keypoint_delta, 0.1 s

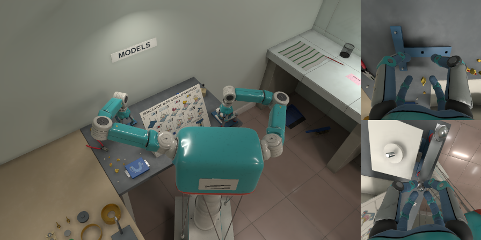R 296 1374 1175, 0 100 -1, 8 -1 -100, 21, tips 0 -17 123, 17 0 123, 0 17 124, -17 0 123. L -323 1402 1157, 0 100 0, 19 0 98, 58, tips 0 36 123, 36 0 123, 0 -36 123, -36 0 123. Base. Camera 1474, 1 77 64, 100 -2 0

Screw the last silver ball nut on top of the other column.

R499502500479501498521501503i500500500m500500500r501500500 L500500500501500504499500495t500501500i500500500m500500500r500500500 B500500500
